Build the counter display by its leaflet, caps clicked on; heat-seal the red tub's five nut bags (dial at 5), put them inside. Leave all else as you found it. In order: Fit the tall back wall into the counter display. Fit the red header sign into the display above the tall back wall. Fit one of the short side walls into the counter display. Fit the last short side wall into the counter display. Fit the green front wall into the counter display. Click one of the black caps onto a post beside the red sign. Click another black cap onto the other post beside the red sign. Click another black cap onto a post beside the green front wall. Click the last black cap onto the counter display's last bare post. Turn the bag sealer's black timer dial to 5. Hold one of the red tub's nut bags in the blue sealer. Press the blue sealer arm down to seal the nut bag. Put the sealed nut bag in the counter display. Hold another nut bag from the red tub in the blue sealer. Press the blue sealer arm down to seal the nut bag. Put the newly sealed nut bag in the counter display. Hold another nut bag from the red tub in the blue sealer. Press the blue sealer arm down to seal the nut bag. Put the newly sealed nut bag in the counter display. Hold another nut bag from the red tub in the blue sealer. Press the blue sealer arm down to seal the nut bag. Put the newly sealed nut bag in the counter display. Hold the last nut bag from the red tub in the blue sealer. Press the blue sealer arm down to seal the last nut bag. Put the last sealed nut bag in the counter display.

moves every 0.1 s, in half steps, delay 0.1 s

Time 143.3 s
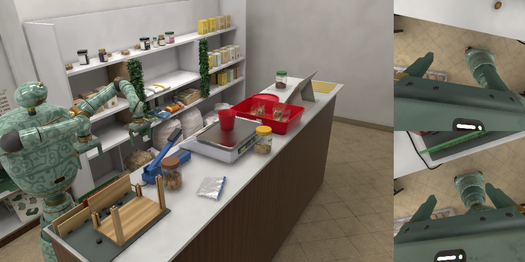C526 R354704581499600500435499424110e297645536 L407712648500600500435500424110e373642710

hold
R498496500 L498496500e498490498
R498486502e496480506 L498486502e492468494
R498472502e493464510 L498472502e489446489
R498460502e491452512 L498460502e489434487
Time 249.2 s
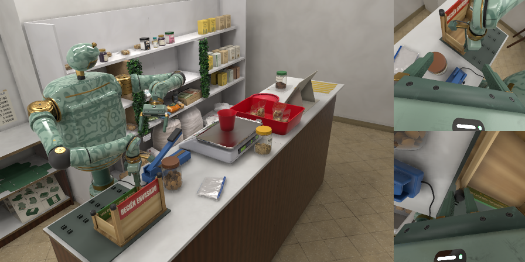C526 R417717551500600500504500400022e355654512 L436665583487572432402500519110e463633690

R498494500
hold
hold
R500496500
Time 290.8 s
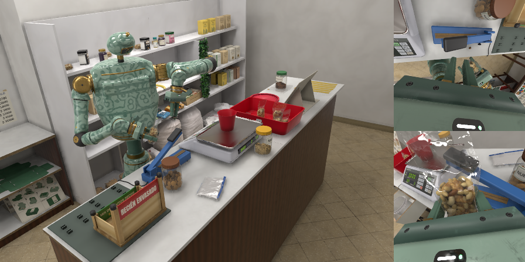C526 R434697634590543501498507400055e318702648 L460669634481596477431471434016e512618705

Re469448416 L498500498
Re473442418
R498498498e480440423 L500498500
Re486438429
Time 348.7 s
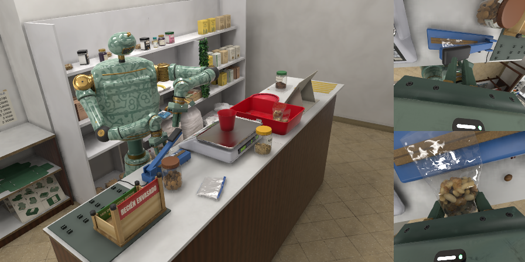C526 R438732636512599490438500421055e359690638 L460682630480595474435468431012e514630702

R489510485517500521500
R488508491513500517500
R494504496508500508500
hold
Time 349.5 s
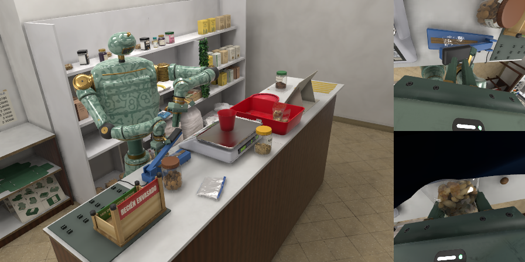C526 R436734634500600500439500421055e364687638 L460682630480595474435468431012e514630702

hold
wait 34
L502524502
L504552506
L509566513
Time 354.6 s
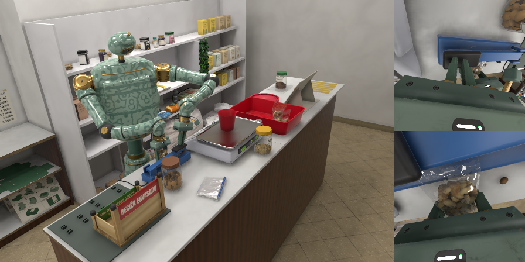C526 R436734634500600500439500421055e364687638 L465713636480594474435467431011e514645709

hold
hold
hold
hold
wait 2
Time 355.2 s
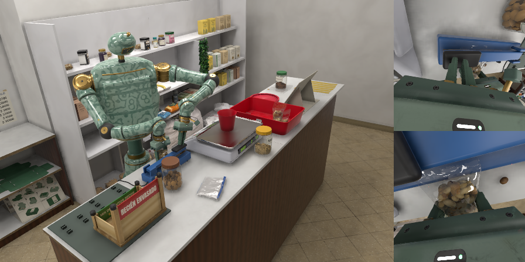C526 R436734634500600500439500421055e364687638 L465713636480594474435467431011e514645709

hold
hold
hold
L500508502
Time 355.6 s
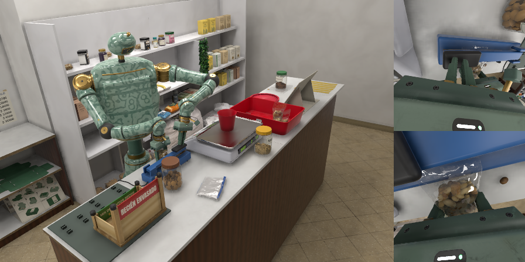C526 R436734634500600500439500421055e364687638 L465713636480594474435467431011e514645709

L500492502
L498472500
L494448496
L491430489
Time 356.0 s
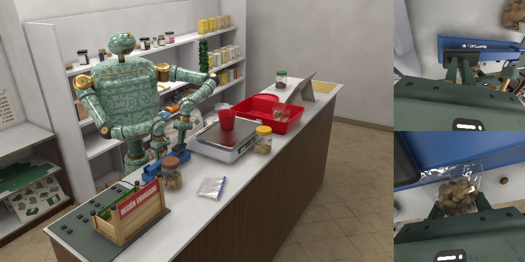C526 R436734634500600500439500421055e364687638 L464709636480595474435468431012e515642709

L487426483
L485426481
L485424479
L487422483
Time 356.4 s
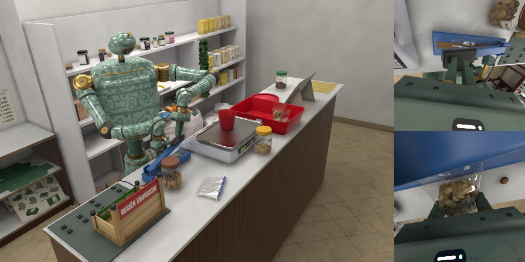C526 R436734634500600500439500421055e364687638 L462693632480595475435468431012e514636704

L491432487
L494448494
L496472496
L498490498
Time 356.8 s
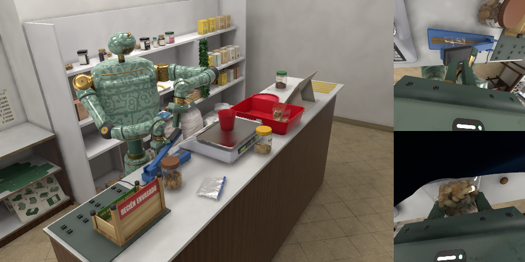C526 R436734634500600500439500421055e364687638 L460681630480595474435467431012e514631702

hold
hold
hold
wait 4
R483490513496500494500
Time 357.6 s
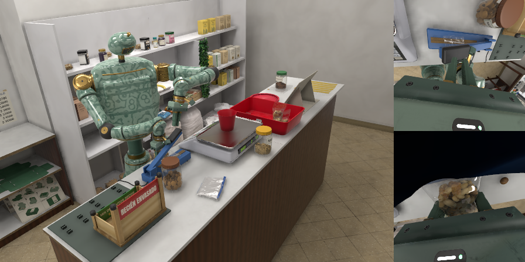C526 R436734634500600500439500421055e364687638 L460680630480595474435468431012e514631702

R464480526491500487500
R456468534483500481500 L498498502
R458458530479498475500
R471458518480492473500
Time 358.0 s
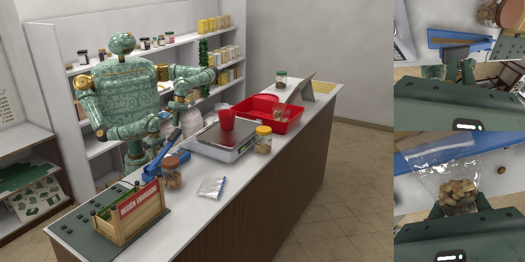C526 R429729639511599491439500421055e351693637 L460680630480595474435468431012e514630702

R486462505484484473500
R496462498486480473500
R500460492484478471500
R501456490484478471500
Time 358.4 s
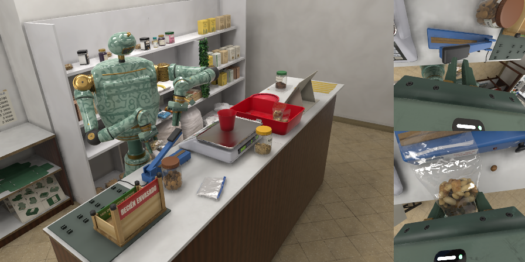C526 R426720640533593482448502415055e340694634 L460680630480595474435467431012e514630702

R503456490484480471500
R507456488484480471500
R509456488486478471500
R511460491490478471500
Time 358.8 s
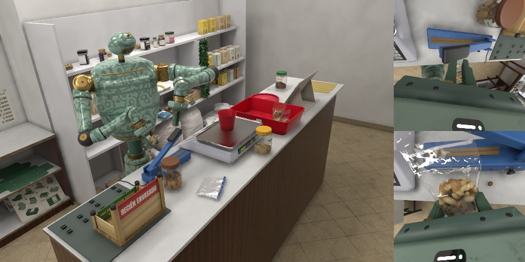C526 R427711637555581478462501407055e330692630 L460680630480595474435467431012e514630702

R510466493494478470500 L500494500
R510470495498478468500 L500472500
R512470495500478468500 L498444500500500500503
R512470495500478468500 L488424501500502498500
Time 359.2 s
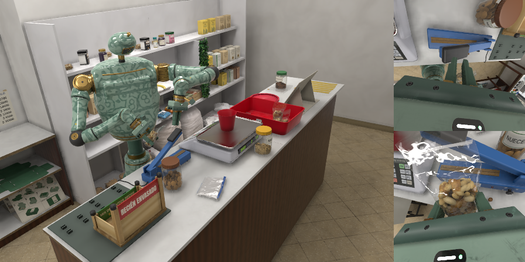C526 R430704636574566486478504403055e320689628 L460677630480594474435467431014e514628702

R512470495500478468500 L480418501502506496515
R514472495500476468500 L472434502506514492500
R514470493500476468500 L466454502511524487516
R514470493500478468500 L460470502513530485500
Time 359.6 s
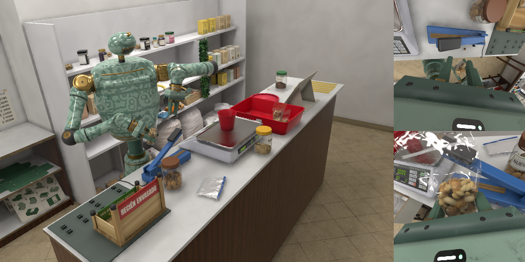C526 R433698635588547499496507400055e313686625 L455662630482596478429472435044e510618695

R514470495500478468500 L456474501513532485515
R514470495500476468500 L454474501513532485500
R514468497500476468500 L452474501511530483515
R512466495500478466500 L452476501511530483500
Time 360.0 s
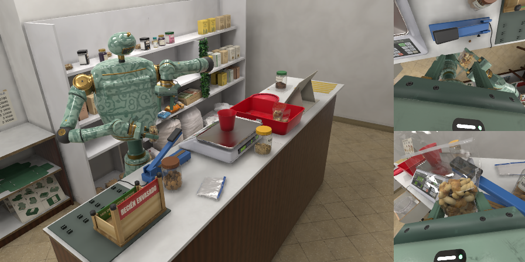C526 R436692634596526515514505401055e311677618 L446656630490599490414486452075e502610684

R512468493500480468500 L454476501511528485508
R509476488499484476500 L464480502509524488500
R504482492499486484500 L476486503506518492500
R502488500501492490500 L488492503
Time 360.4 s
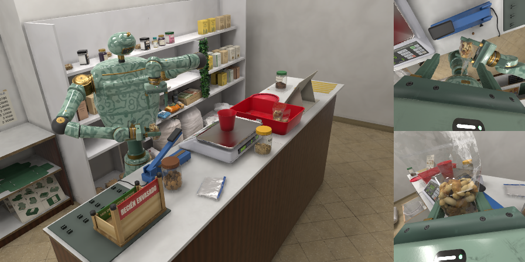C526 R438687632596506527527500404055e319656605 L438651630499600499405499468084e493603676

R500494504
L498500502500500500500
hold
hold
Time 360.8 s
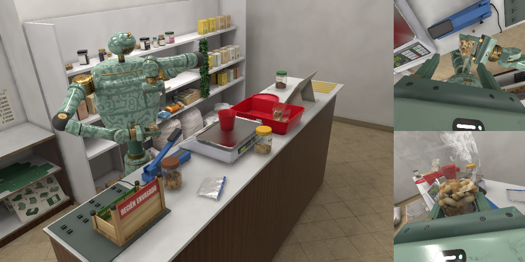C526 R438686632596503529529500404055e319655605 L436651630500600500404500471084e492603675

hold
hold
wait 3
L490522497
L482546495
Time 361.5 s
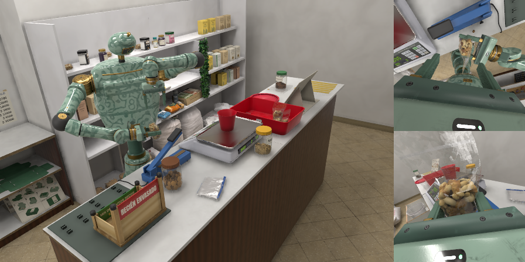C526 R438686632596503529529500404055e319655605 L436651630500600499404500471084e492604675

L480560495
L482562495
L488556499
L494544500500500500460
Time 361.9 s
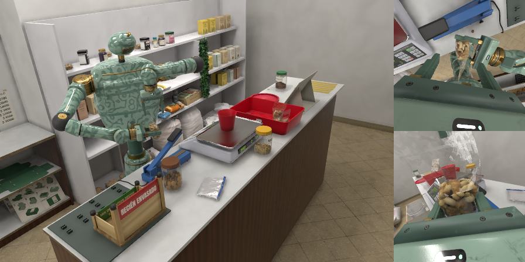C526 R438686632596503529529500404055e319655605 L432665629500600500404500471084e491611670

L498524500500500500460
L496508500500500500460
L498500500500500500460
L498500502500500500470
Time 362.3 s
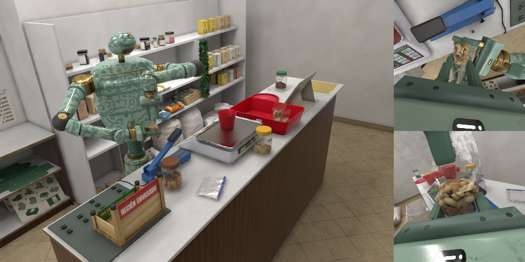C526 R438686632596503529529500404055e319655605 L432669628500600500404500471016e491613670

L500500502
hold
hold
R500498500500500500540
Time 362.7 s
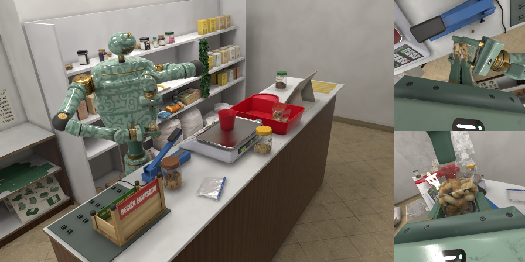C526 R438686632596503529529500404055e319655605 L432669629500600500404500471002e491613670

R500498500500500500540
R500500502500500500540
R500500502500500500515
hold
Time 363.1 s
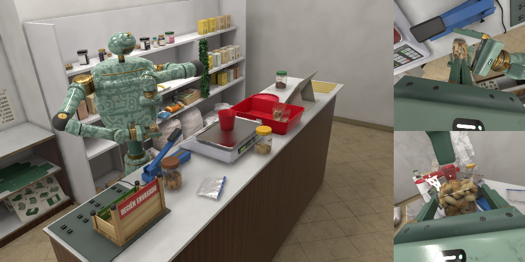C526 R438686632596503529529500404095e319655605 L432669629500600500404500470002e491613670

hold
hold
hold
hold
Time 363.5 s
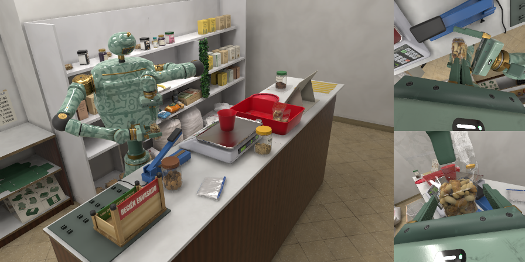C526 R438686632596503529529500404100e319655605 L432669629500600500404500470002e491613670

R484500493
R461502484
R437504472
R422506463
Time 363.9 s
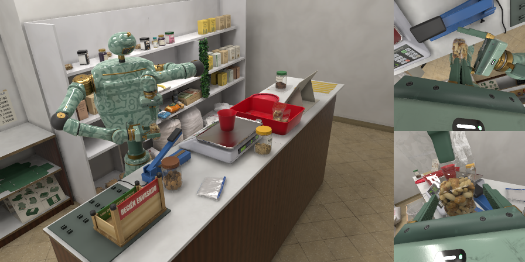C526 R431686628596504529529500404100e314651605 L432669629500600500404500470002e491613670

R426504466
R443502475500498500500
R467502484
hold
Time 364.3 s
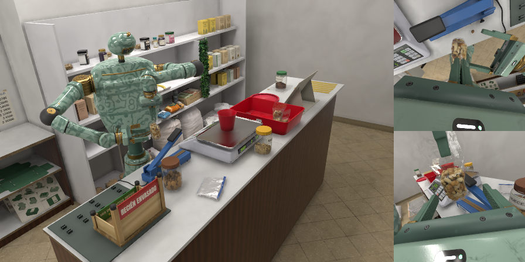C526 R419687623596504529529500404100e305645606 L432669629500600500404500470002e491613670

hold
hold
hold
hold
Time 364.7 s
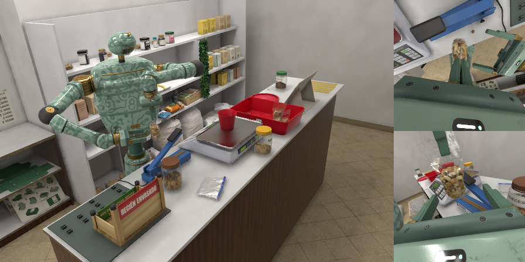C526 R419687622595504530530500404100e305645605 L432669629500600500404500470002e491613670

hold
hold
hold
B501499500
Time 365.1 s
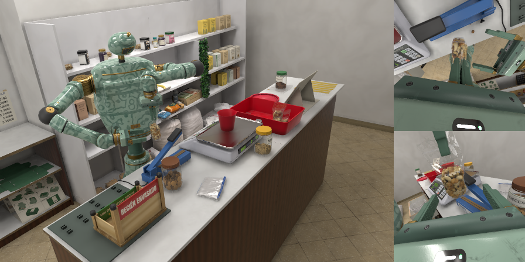C526 R419687622595504530530500404100e305645605 L432669629500600500404500470002e491613670

B503496500
B505491500
L498498498 B508485500
B511480500
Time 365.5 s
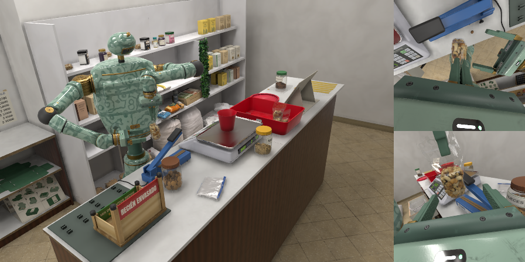C526 R417687620595504530530500404100e302645602 L430669627500600500404500470002e488613666

B513476500
B516471500
B518467499
B520463499
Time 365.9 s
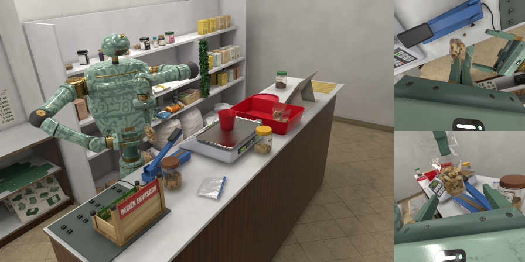C526 R409687610595504530530500404100e294645592 L422669617500600500404500470002e480613656

B523459500
B525455500
B526453499
B527451499
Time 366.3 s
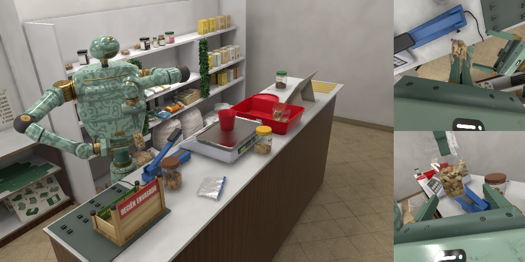C526 R396687594596504529529500404100e281645575 L409669601500600500404500471002e467613639

B528449500
B529447500
B530446499
B530446499
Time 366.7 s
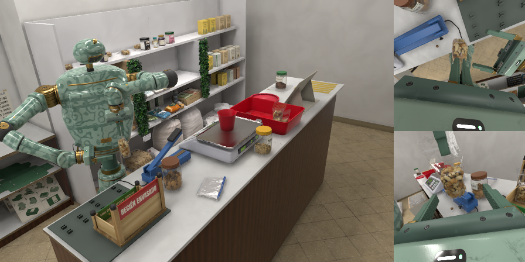C526 R378687572596504529529500404100e265645556 L392669578500600500404500471002e451613619

B530447500
B529448500
B528449499
B527450499
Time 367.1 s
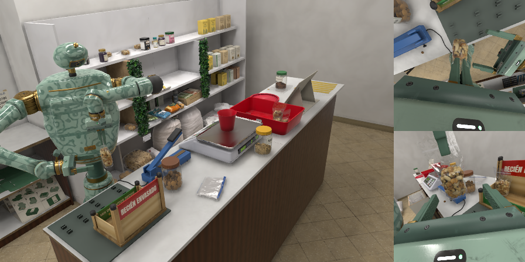C526 R364687554596504529529500404100e249645536 L378669561500600500404501471002e435613599

B526452500
B525455500
B523459500
B521462499
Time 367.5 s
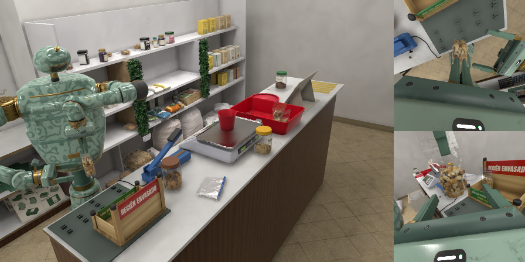C526 R350687537596504529529500404100e235645519 L363669543501600500404501471002e421613582

B519466499
B516470500
B514475500
B511480500
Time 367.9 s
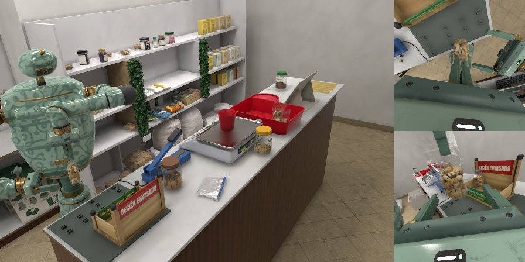C526 R340687524596504529529500404100e225645508 L353669531501600500404501471002e411613571

B508485500
B506490500
hold
hold
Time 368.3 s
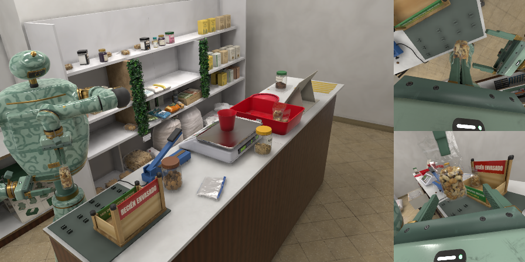C526 R336687519596504529529500404100e222645504 L349669526501600500404501471002e408613566

hold
hold
hold
hold
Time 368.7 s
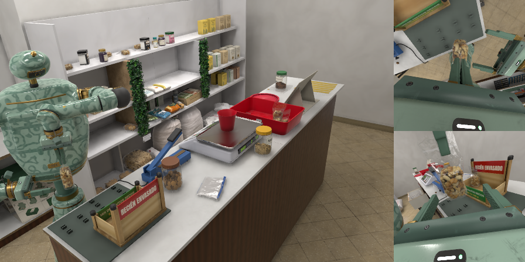C526 R336687520596504529529500404100e222645504 L349669526500600500404500471002e408613566

hold
hold
hold
hold
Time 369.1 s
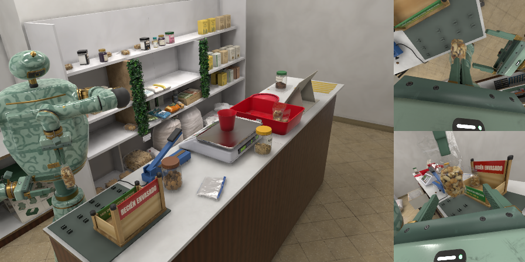C526 R336687520596504529529500404100e222645504 L349669526500600500404500471002e408613566

L521502487500510500500
L546506475500522500500
L566510462500530500500
L579510454498536500500
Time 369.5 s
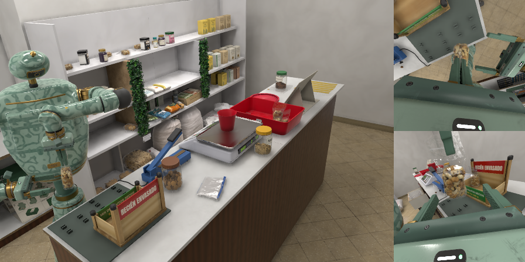C526 R336687520596504529529500404100e222645504 L355670522500600501402500481002e411617568

L583510453498538500500
L581510453498538500500
L581512453500538498500
L583512453500540498500
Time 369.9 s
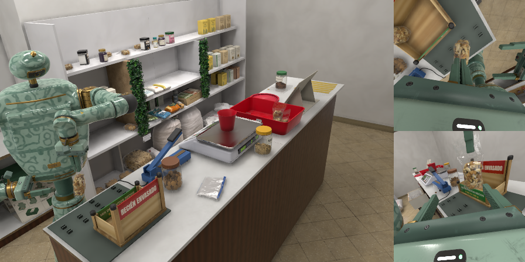C526 R336687520596504529529500404100e222645504 L373672512499600500400499509002e415624570

L581510453498540498500
L579510456498538500500
L572512464498536500500
L566512470498534498500e494532496
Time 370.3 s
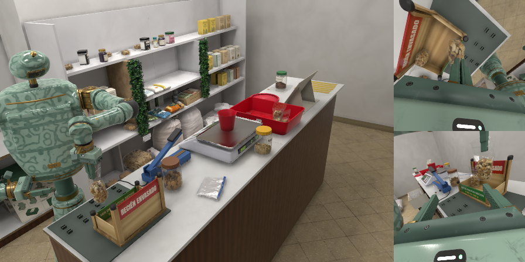C526 R336687520596504529529500404100e222645504 L390675503499600501407499536002e415630570

L567512476498530498500
L567514482498528498500
L561512487498524498500
L548510493498520498500
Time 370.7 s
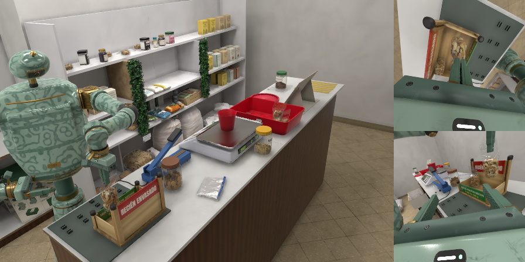C526 R336687520596504529529500404100e222645504 L404678498499600501417499555002e414635569

L526504498
L508500498
hold
hold
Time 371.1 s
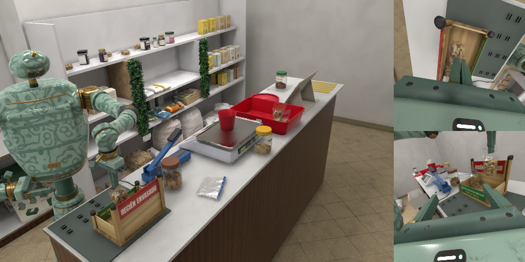C526 R336687520596504529529500404100e222645504 L409679498500600500420500560002e414636569

L498498502
hold
hold
hold
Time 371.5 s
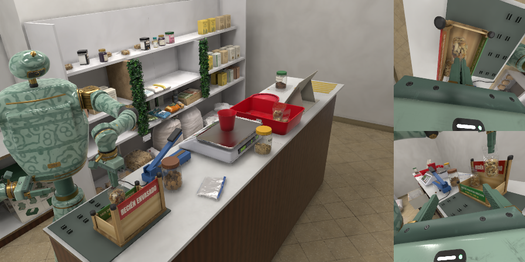C526 R336687520596504529529500404100e222645504 L409679498500600500420500560002e414636569

hold
hold
hold
hold
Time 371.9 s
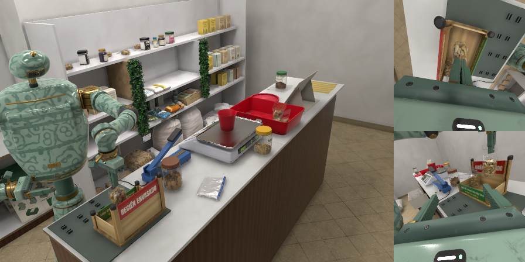C526 R336687520596504529529500404100e222645504 L409679498500600500420500560002e414636569

hold
hold
hold
hold
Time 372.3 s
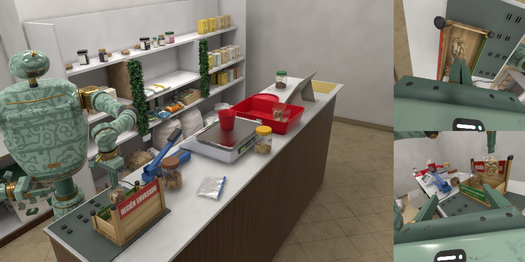C526 R336687520596504529529500404100e222645504 L409679498500600500420500561002e414636569

hold
hold
hold
hold
